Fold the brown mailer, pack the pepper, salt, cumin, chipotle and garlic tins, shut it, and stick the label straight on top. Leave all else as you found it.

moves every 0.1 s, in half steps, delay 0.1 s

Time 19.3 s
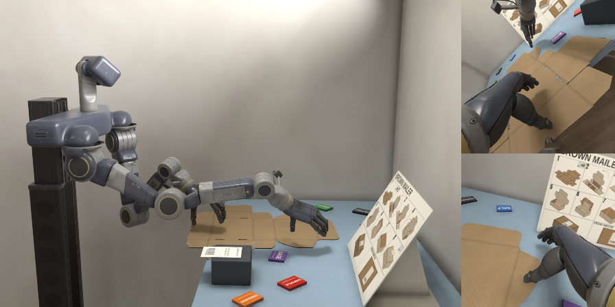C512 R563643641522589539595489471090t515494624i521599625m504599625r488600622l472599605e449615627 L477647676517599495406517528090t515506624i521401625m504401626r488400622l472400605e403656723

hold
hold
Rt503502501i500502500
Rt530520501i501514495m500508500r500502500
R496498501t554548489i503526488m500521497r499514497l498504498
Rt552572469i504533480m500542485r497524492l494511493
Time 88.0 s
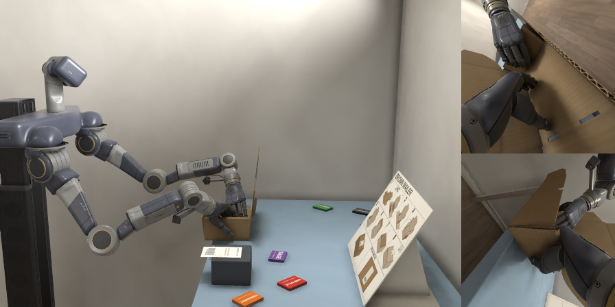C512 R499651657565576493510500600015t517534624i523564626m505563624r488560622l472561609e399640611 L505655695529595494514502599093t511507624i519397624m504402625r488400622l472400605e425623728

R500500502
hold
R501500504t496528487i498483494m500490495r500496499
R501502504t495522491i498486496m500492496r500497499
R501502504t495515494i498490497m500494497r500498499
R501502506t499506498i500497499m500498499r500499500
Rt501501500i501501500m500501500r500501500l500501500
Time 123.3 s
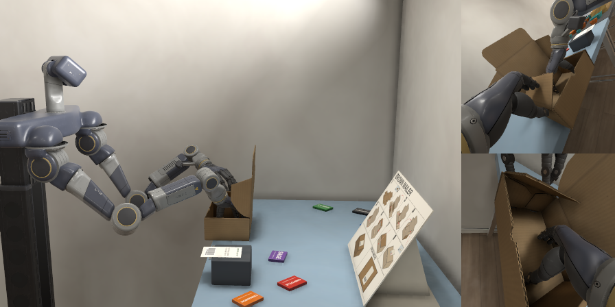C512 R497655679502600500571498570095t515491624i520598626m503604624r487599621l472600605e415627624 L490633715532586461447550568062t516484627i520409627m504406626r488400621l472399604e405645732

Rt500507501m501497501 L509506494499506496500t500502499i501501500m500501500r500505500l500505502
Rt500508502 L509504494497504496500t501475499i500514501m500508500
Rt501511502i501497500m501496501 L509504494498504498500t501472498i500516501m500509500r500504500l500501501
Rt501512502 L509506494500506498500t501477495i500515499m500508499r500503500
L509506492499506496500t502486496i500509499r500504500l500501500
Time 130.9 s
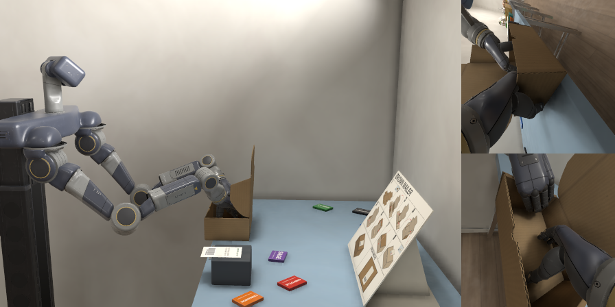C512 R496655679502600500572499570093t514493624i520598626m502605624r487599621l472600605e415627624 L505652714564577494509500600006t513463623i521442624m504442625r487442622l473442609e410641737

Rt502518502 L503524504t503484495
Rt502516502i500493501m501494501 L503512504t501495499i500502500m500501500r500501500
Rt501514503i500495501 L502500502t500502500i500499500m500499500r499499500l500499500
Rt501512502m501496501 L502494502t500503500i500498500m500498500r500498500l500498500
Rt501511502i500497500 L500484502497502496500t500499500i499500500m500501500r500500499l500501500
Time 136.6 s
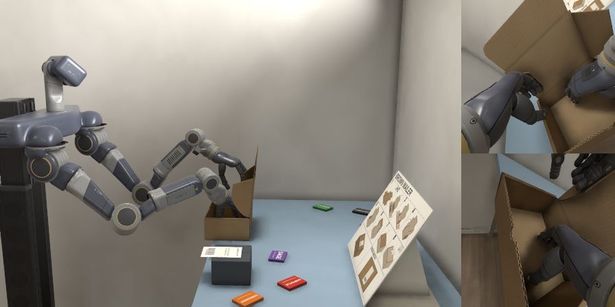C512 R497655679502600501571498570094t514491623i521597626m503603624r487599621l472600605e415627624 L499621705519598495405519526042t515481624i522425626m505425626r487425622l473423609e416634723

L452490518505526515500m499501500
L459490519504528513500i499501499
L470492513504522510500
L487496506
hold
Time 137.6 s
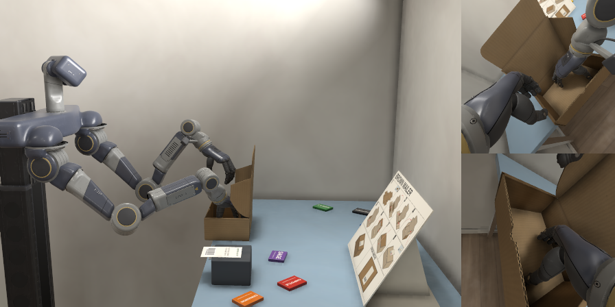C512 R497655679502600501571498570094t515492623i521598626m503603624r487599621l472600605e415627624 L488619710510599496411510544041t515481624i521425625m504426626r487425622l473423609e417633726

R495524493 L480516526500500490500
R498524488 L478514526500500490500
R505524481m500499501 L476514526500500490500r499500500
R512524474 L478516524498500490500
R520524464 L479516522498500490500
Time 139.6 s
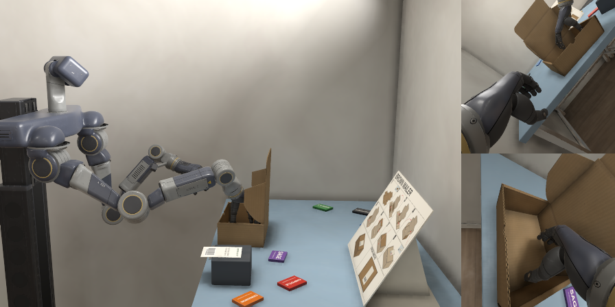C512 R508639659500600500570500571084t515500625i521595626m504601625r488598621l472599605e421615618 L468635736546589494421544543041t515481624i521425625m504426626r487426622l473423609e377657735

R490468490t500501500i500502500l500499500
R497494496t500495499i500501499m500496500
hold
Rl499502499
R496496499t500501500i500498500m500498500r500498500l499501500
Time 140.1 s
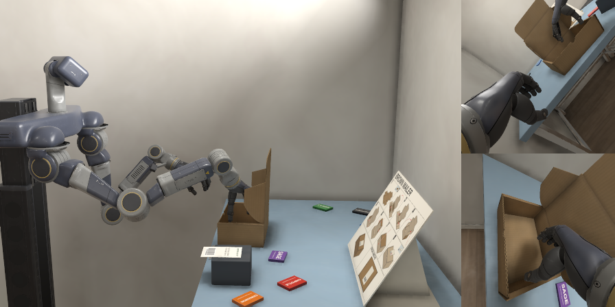C512 R507635657500600500570500571085t515497624i521596625m504597625r488598621l473595607e422613616 L468635736546589494421544543041t515481624i521425625m504426626r487426622l473423609e377657736

R486466490t500505501 L496498499
R472426476t500502500l500499500 L494498499
R456412471501500494500t500505500i500497500m500498500r500497500 L493498497
R447424473500500488500t500499499i500499500r500498500l500501500
R441436476499500484500t500503500i500498500m500498500r500496500l500499501
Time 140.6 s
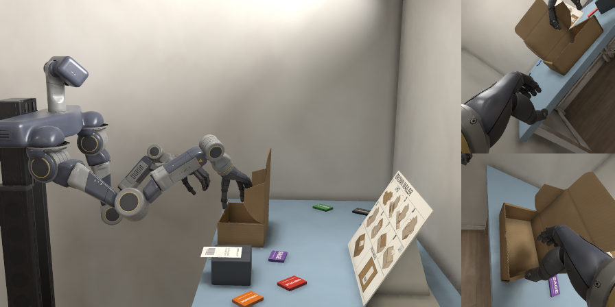C512 R498619652505600500570497571077t515502624i521593625m504594625r488594621l473594607e420613611 L467634736546589494421544543041t515481624i521425625m504426626r487426622l473423609e377657735

R441438476499500484500t500514500i500492500m500495500r500495500l500496502
R441438476497500484500t500504500i500495500m500495500l500498501
R441438478497500484500t500507500i500496500r500495500l500496501
R441438478499500484500t500498500r500498500l500498501e487498470
R441438476499500484500t500503500i500498500r500496500l500496501
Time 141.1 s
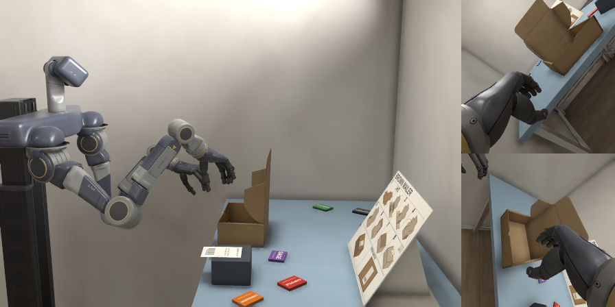C512 R483602646521598498569486571063t515510625i521587625m504589625r488587621l473590609e416615602 L467634736546589494421544543041t515481624i521425625m504426626r487426622l473423609e377657735

R441438476499500484500t500509499i500494500m500497500
R443438477499500484500t499500500i500498500m500495500
R459456485498500490500t500497500
R483482495
R498498498500500500500
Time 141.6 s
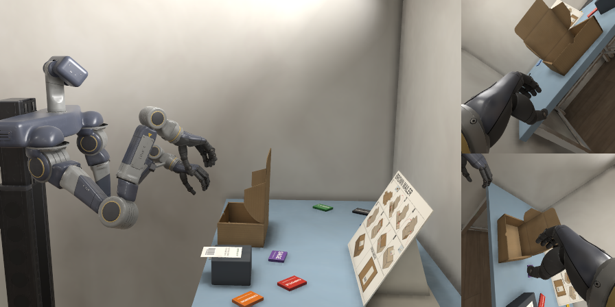C512 R472589641532595497567479571059t515510624i521584625m504584625r488585621l473587609e414613598 L467634736546589494421544543041t515481624i521425625m504426626r487426622l473423609e377657735

R500500500
hold
L496498501
R496498501
R494496501 L494498501
R492496501 L492496501
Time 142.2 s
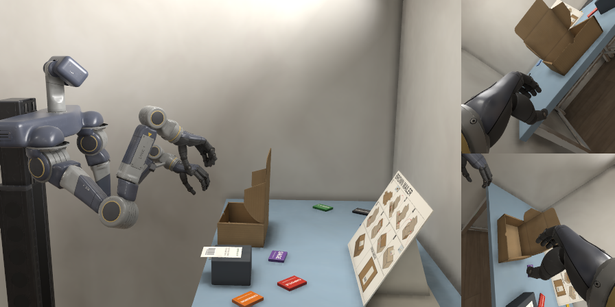C512 R472589641532595498567479571060t515510624i521584625m504584625r488585621l473587609e414613598 L467634736546589494421544543041t515481624i521425625m504426626r487426622l473423609e377657736

R492496501 L492496501
hold
hold
hold
R498498500 L500498500
R498492500e500492498 L498492500e502494500
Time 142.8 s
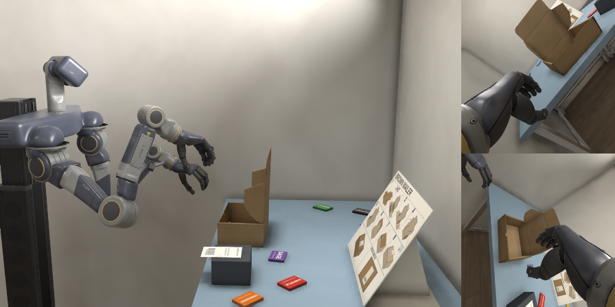C512 R471589641532595498567479571060t515510624i521584625m504584625r488585621l473587609e414613598 L466634736546589494421544543041t515481624i521425625m504426626r487426622l473423609e377657736

R498482500e500482498 L498482500e500482500
R496470501e500472500 L498470500e500470500
R496460501e500462500 L498460500e502462500
R498452500e502454502 L498452500e506458501
R498446500e504450501 L498446500e510456500
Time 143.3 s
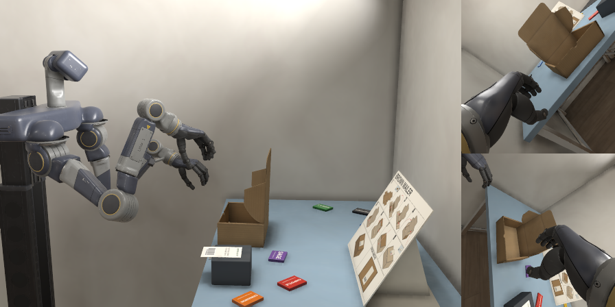C512 R471581641532595498567479571060t515510624i521584625m504584625r488585621l473587609e415604597 L466626736546589494421544543041t515481624i521425625m504426626r487426622l473423609e378649736

R498450500e504452501 L498448500e508456499
R498456500e500458500 L498456500e502458500
R498458500e500460500 L498458500e500460500
R496458501e500460500 L498458500e500460500
R496456501e500458500 L498458500e500458500
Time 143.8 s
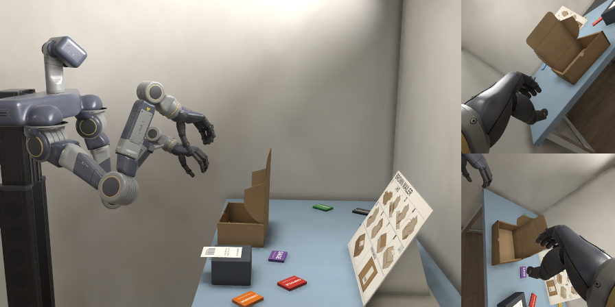C512 R471568641532595498567479571060t515510624i521584625m504584625r488585621l473587609e415591597 L466613736546589494421544543041t515481624i521425625m504426626r487426622l473423609e379637736

R498456500e500458500 L498456500e500458500
R498456500e500458500 L498456500e500458500
R498458500e500460500 L498458500e500458498
R496458501e500460500 L498458500e500458498
R496460501e498460500 L496460501e498458500
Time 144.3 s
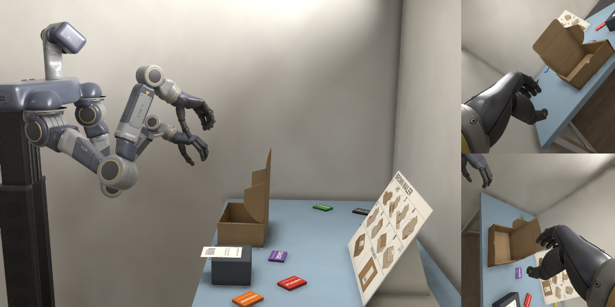C512 R471556641532595498567479571060t515510624i521584625m504584625r488585621l473587609e415579597 L466602736546589494421544543041t515481624i521425625m504426626r487426622l473423609e379625736

R498458500e500460500 L496458501e498458500
R498456500e500458500 L498456500e502458500
R498456500e500458500 L498456500e502458500
R498458500e500460500 L498460500e500458500
R498462500e498464500 L498462500e496460499
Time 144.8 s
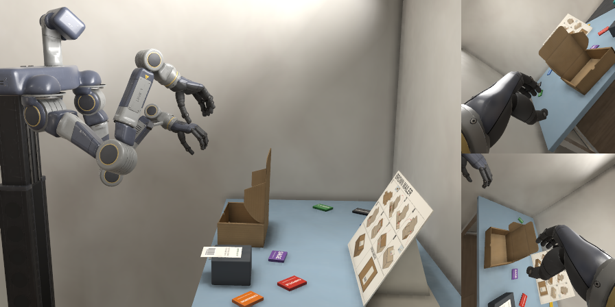C512 R471545641532595498567479571060t515510624i521584625m504584625r488585621l473587609e415568597 L466590736546589494421544543041t515481624i521425625m504426626r487426622l473423609e378614736

R496470501e494470501 L498470500e487462498
R496480501e496482501 L498480500e490474500
hold
hold
L498498500
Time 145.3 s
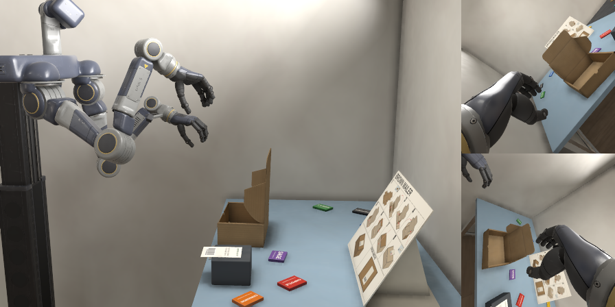C512 R471540641532595498567479571060t515510624i521584625m504584625r488585621l473587609e414564597 L466585736546589494421544543041t515481624i521425625m504426626r487426622l473423609e376608736

hold
hold
hold
B503501498
B509503495
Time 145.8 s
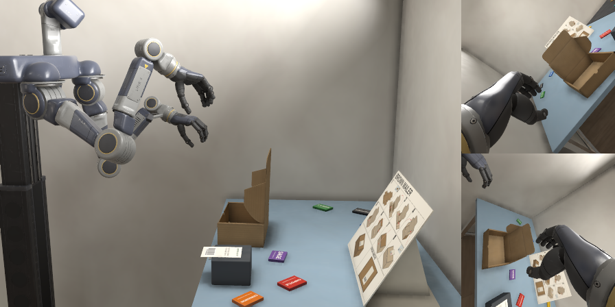C512 R471539641532595497567479571060t515510624i521584625m504584625r488585621l473587609e414564597 L466585736546589494421544544041t515481624i521425625m504426626r487426622l473423609e377608736

B515506491
B521508488
B528510485
B533512482
B538514479
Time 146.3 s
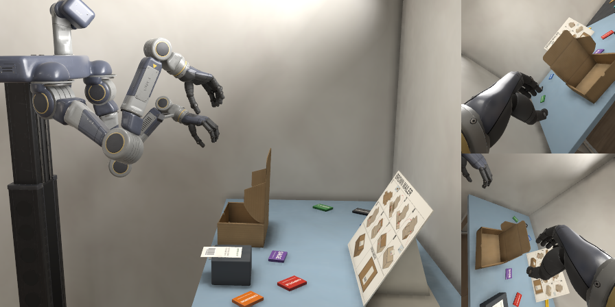C512 R482540638532595496571479567060t515510624i521584625m504584625r488585621l473587609e423564597 L482585733545589491424544547041t515481624i521425625m504426626r487426622l473423609e393608737

B542516476
B546517474
B549518472
B552519471
B555520469
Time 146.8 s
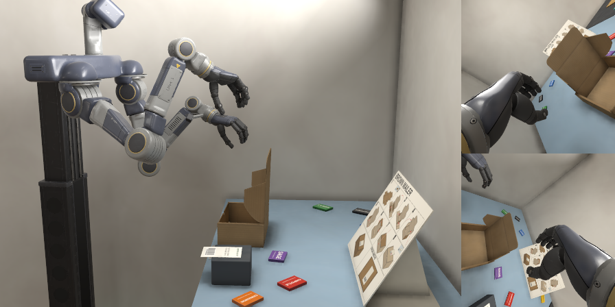C512 R503540631531595493577479560060t515510624i521584625m504584625r488585621l473587609e440564596 L512585725544589487429544555041t515481624i521425625m504426626r487426622l473423609e424608739

B557520468
B557520468
B557520468
B556520469
B555520469
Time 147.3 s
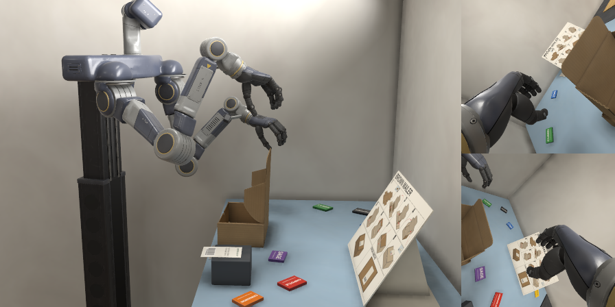C512 R528540619530595489584479550060t515510624i521584625m504584625r488585621l473587609e461563592 L548585712542589481436544563041t515481624i521425625m504426626r487426622l473423609e462608736

B553519470
B550518472
B547517474
B543515476
B538514478
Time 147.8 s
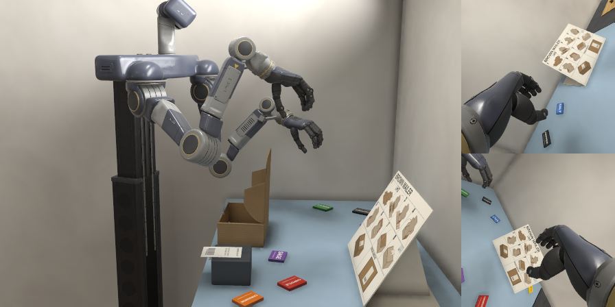C512 R547540606529595486589479541060t515510624i521584625m504584625r488585621l473587609e478563587 L578585696540589477443543570041t515481624i521425625m504426626r487426622l473423609e494608729

B533512481
B528511484
B522508488
B516506491
B510504494
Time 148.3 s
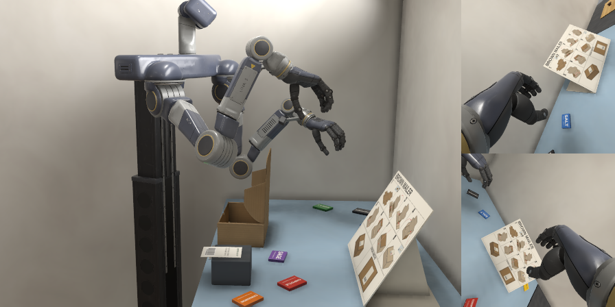C512 R557540599528595484591479536060t515510624i521584625m504584625r488585621l473587609e486563583 L592585687538589475447543573041t515481624i521425625m504426626r487426622l473423609e511608725

hold
hold
hold
R490538490501496504500t500497500i500503500m500503500r500503500l500502500 L483526533
R490580475503492508500t500496500i500504500m500504500r500504500l499504499 L471556566
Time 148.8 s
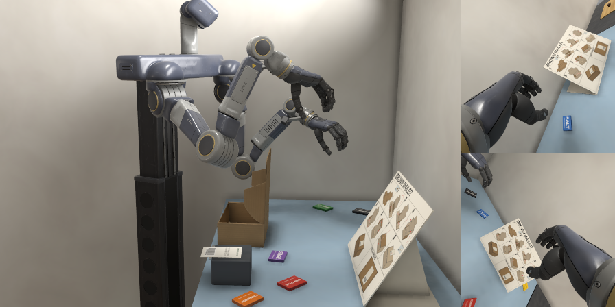C512 R556543598527595484591480537061t515509624i521585625m504585625r488585621l473588609e486566584 L591587689539589475447544573041t515481624i521425625m504426626r487425622l473423609e509609726

R485596474504490510500t500495500i500504500m500504500r500505500l500503499 L465566581
R483594474504490510500i500503500m500503500l500503499 L467558577
R481592475503492508500t500496500i500504500m500504500r500504500l500503499 L478536548
R481592475503492508500t500496500l500503499 L491512516
R485592472502490510500t500495500i500504500m500504500r500504500l500503499
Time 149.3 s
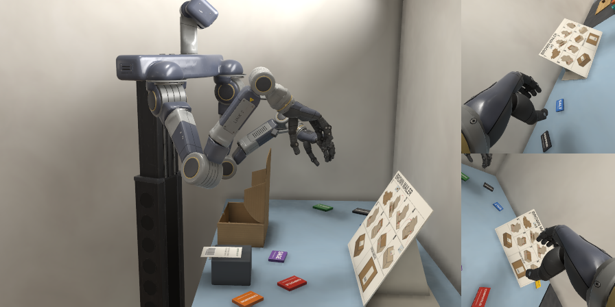C512 R552569590521597490589486544074t515503624i521591625m504591625r488592621l473593608e474582589 L585599704539589474447544573041t515481624i521425625m504426626r487425622l473423609e493609732

R485594472502490510500i500503500m500504500r500503500
R483594474504492510500t500496500i500505500m500505500r500504500l500503498
R482592477504492510500t500497500r500504500l500503499
R482590477503490508500t500496500i500504500m500504500r500505500l499504498
R483590474503490508500t500496500i500503500m500503500e476518512
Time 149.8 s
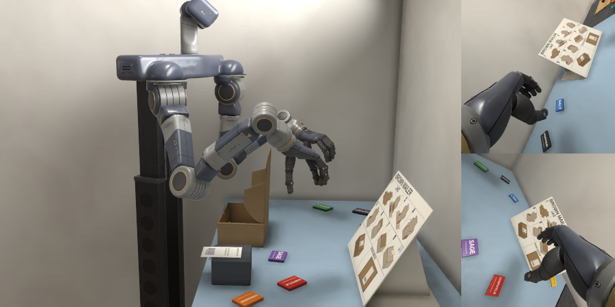C512 R548595583512599495585492551086t515496624i521598625m504597625r488598621l473597606e466592595 L585599704539589475447544573041t515481624i521425625m504426626r487425622l473423609e493609732

R485592474502490510500e479512508 L498500502
R485592472502492510500
R483592474503492508500
R484592476503492508500
R484590476501490508500
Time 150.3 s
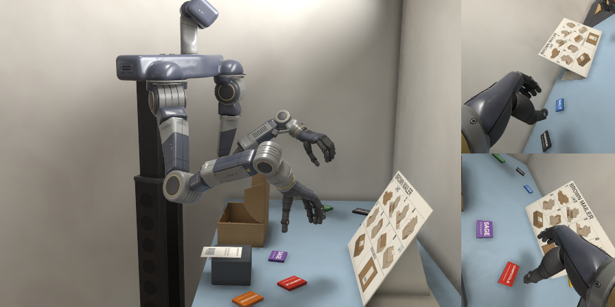C512 R543621576504600499581497558091t515493624i521600625m504599625r488600621l472599605e462595598 L585599704538589475447544573041t515481624i521425625m504426626r487425622l473423609e493609732

R484584476501490508500
R489552486
hold
R498498502
hold
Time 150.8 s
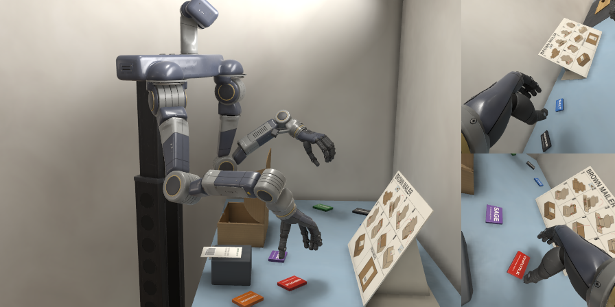C512 R541633572501600500579499562091t515493624i521600625m504599625r488600621l472599605e462595598 L585599704538589475447544573041t515481624i521425625m504426626r487425622l473423609e493609732

R498498502500500502500
hold
R498498500500500500500 L500500500
L502500500
R498498502
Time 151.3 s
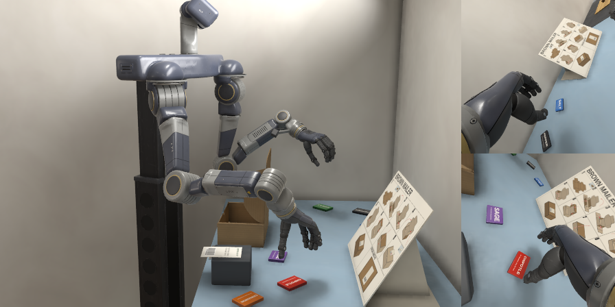C512 R541633572500600500579500562091t515493624i521600625m504599625r488600621l472599605e462594597 L586599703538589475447544573041t515481624i521425625m504426626r487425622l473423609e493609732

hold
hold
hold
R493526497t500502500i500499500m500499500r500498500l500501500
R489552494t500508502i500496501m500497501l500499501
R486564492t500503500i500498500m500498500l500501500
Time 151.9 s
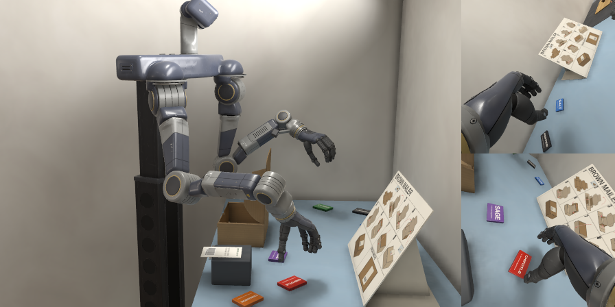C512 R540639572500600500579500562087t515496625i521598626m504598625r488599621l472600605e462595599 L586599703538589475447544573041t515481624i521425625m504426626r487425622l473423609e493609732

R487560494t500507501i500496501m500497500r500498500l500497501
R489552496t500498500i500501500m500499500
R494542499t500507501i500496500m500497500
R498536500t500499499i500501499m500499500l500503499
R498530502t500508500i500497500m500498500l500501500
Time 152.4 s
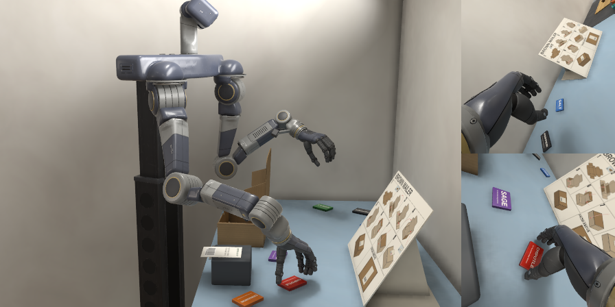C512 R538653570500600500578500562077t515503626i521594626m504595625r488597621l472598605e462596600 L586599703539589475447544573041t515481624i521425625m504426626r487425622l473423609e493609732

R498516502t501514500i500494501m500496500l500499501
R498504502t500495499i500501500m500502500
Rt500490498i500504499
Rt500490498i500505499m500495500r500495500l500497501
Rt500497499m500495500r500494500l500496502
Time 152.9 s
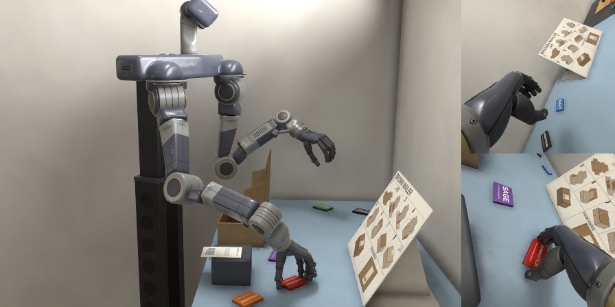C512 R538655570500600500578500562082t515498624i521596625m504594625r488595621l472596606e462596600 L586599703538589475447544573041t515481624i521425625m504426626r487425622l473423609e493609732

Rm500495500r500494500l500498501
Rm500495500r500494500l501494502
Rm500495500r500494500l501496501
Rm500495500r500495500l500495501
Rm500495500r500495500l500494500
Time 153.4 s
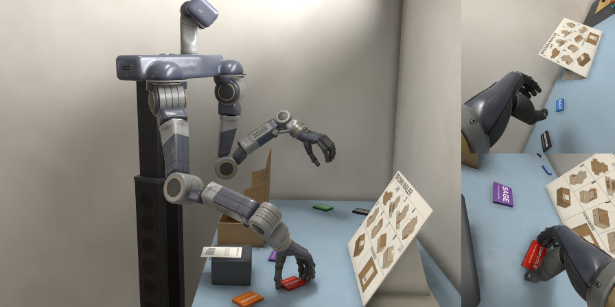C512 R538655570500600500579500562078t515498624i521597625m504586625r488585621l473589609e462596600 L586599703538589475447544573041t515481624i521425625m504426626r487425622l473423609e493609732

Rm500495500r500495500l500493500
Rm500495500r500495500l500494500
Rm500495500r500495500l499494500
Rt500502500m500499500r500499500l499497501
Rt500512501i500496501m500499500r500504500l500505500
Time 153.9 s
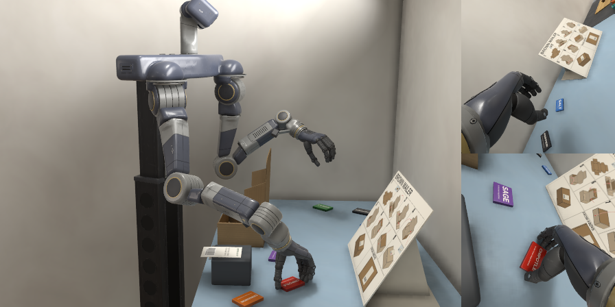C512 R538655570500600500579500562076t515497624i521597625m504580625r488579621l472579609e462596600 L586599703538589475447544573041t515481624i521425625m504426626r487425622l473423609e493609732

Rt500521501i500491501m500498499r500505500
Rt500525500i500488501m500494499
Rt500520500m500490498
Rt499518499i500494500m501484497r500495500l500499500
hold
Rr500495500
Rt498519499i500496500r500495500
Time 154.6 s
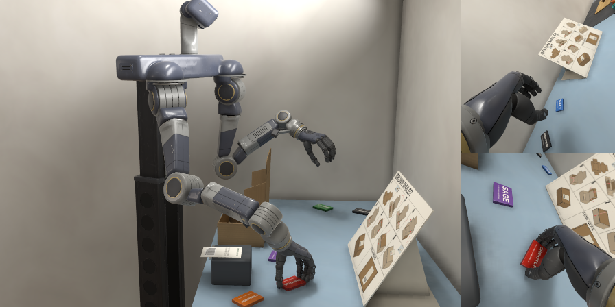C512 R538655570500600500578500562065t516505625i521586626m504584626r487582622l473584609e462596600 L586599703538589475447544573041t515481624i521425625m504426626r487425622l473423609e493609732

hold
hold
R498500500
R500500500
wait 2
R498478500
R498452500t497520499i500497500m500487498
R498426500500498500500e492492487
R499410504e493490483
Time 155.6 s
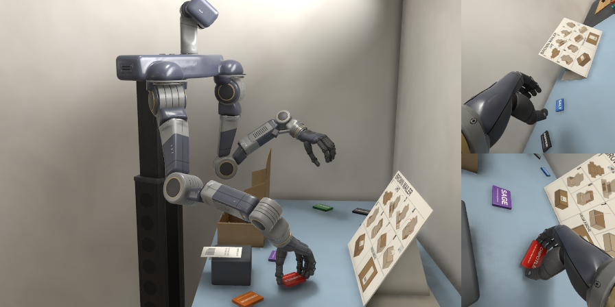C512 R538648570500600500578500562065t516505625i521586626m504584626r487582622l473584609e461596599 L586599703538589475447544573041t515481624i521425625m504426626r487425622l473423609e493609732

R499402518e494494491
R500400535e497498496
R499400541
R501400540
R501400540m501486497r501498500
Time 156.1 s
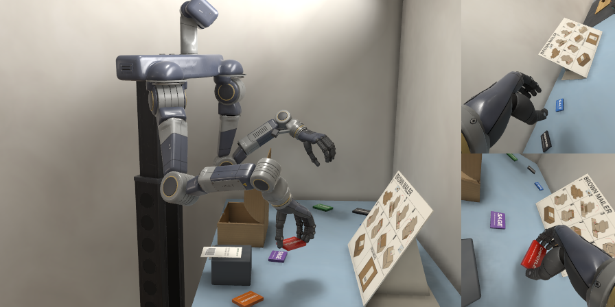C512 R539621577500600500578500562065t515505625i521586626m503584626r487581622l473584609e461595597 L586599703538589475447544573041t515481624i521425625m504426626r487425622l473423609e493609732

R501400540
R501400540
R499400541
R499400541e520462464
R501400540e509446448
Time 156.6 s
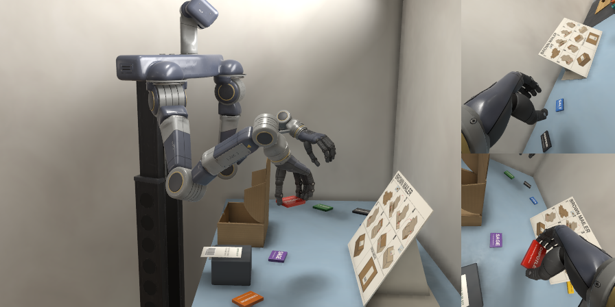C512 R539594588500600500578500562065t515505625i521586626m504584626r488581622l473584609e466588591 L586599703538589475447544573041t515481624i521425625m504426626r487425622l473423609e493609732

R497406543e500436441
R492416550e494436444
R485440564e484446454
R477462579e485466472
R467480593e495494495
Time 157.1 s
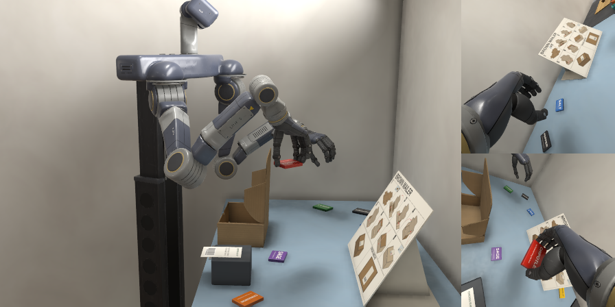C512 R537573602500600500578500563065t515505625i521586626m504584626r488581622l473584609e464574578 L586599703538589475447544573041t515481624i521425625m504426626r487425622l473423609e493609732

R462492600e496500499 L498500502
R463498602e497494496
R462498600e508494499
R460498600
R460498600
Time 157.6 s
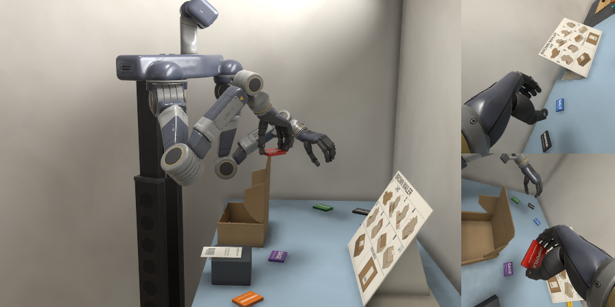C512 R528571629500600500578500563065t515505625i521586626m504584626r488581622l473584609e466573578 L586599704538589475447544573041t515481624i521425625m504426626r487425622l473423609e493609732

R463498602
R463498602
R463496602500500500500
R460496600
R460498600
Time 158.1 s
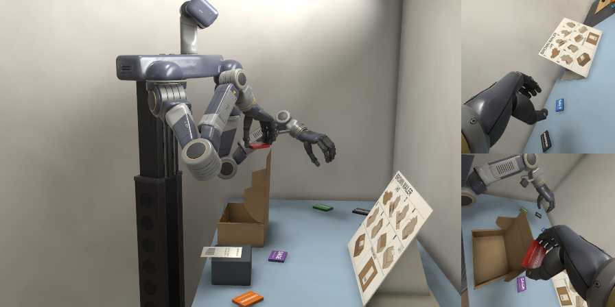C512 R518571657500600500578500563065t515505625i521586626m504584626r488581622l473584609e484567583 L586599704538589475447544573041t515481624i521425625m504426626r487425622l473423609e493609732

R460498600e598454552
R460498600
R461502594e589442568
R463518569e555452547
R466538538e520488523
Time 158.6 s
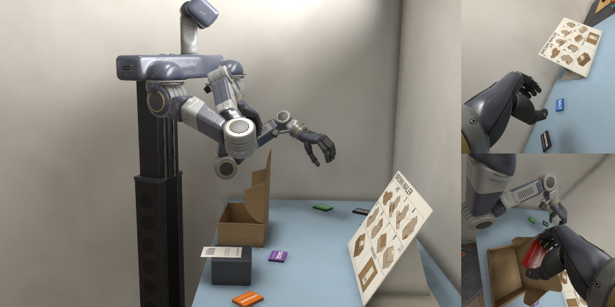C512 R508571683500600499578500563065t515505625i521586626m504584626r488581622l473584609e508553599 L586599704538589475447544573041t515481624i521425625m504426626r487425622l473423609e493609732

R469564499e476534480
R472582468502498500500
R474590454e394580427
R473590452500498500500
R474590454
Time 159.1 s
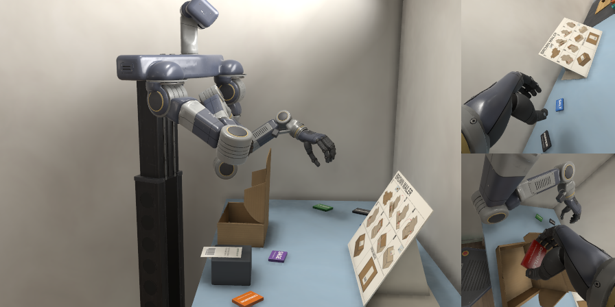C512 R501592679500600500577500563065t515505625i521586626m504584626r488581622l473584609e488568587 L586599703538589475447544573041t515481624i521425625m504426626r487425622l473423609e493609732

R474592456e363504426
R474592456500498500500e373476435
R474594456e386466449
R474594454e400464464
R474588458500498500500
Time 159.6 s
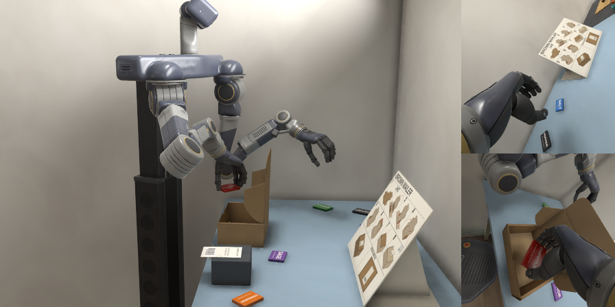C512 R495617667500600500576500564065t515505625i521586626m504584626r488581622l473584609e456564572 L586599704538589475447544573041t515481624i521425625m504426626r487425622l473423609e493609732

R481554475
R491518493
R498500500
hold
R504500501
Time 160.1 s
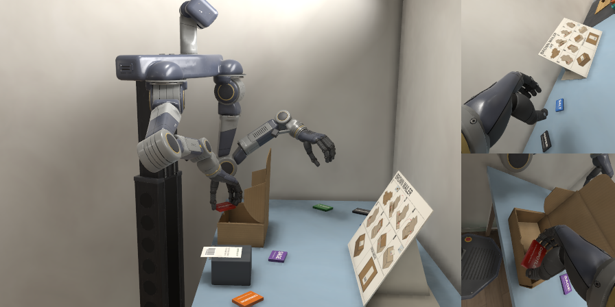C512 R492627662501600500576499565065t515505625i521586626m504584626r488581622l473584609e449561570 L586599703538589475447544573041t515481624i521425625m504426626r487425622l473423609e493609732

R534512496
R563526491
R558542494
R536556498
R514568500
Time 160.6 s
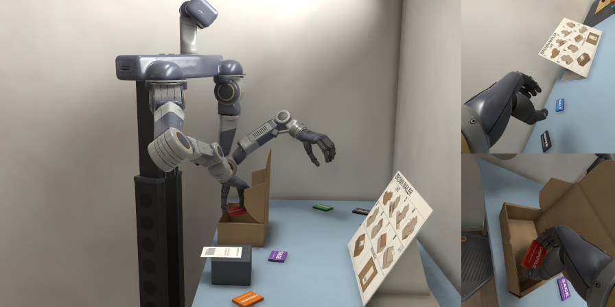C512 R503634660500600500576500565065t515505625i521586626m504584626r488581622l473584609e458563572 L586599703538589475447543573041t515481624i521425625m504426626r487425622l473423609e493609732

R504572499
R500564500
R500552502
R500540502
R500528500t499515499i499497500m501489498r500498500
